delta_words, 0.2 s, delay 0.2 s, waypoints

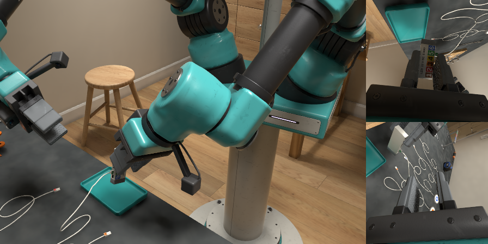R -222 332 522, 75 33 -57, 6 -89 -45, 30. L -99 393 509, -60 78 20, -66 -34 -67, 24. Camera 1330, 0 52 85, 100 0 0

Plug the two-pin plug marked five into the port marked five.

R away 1 tipaway 0 L left 10 down 10 away 22 tipnear 28 cw 14 tipright 1 close 24
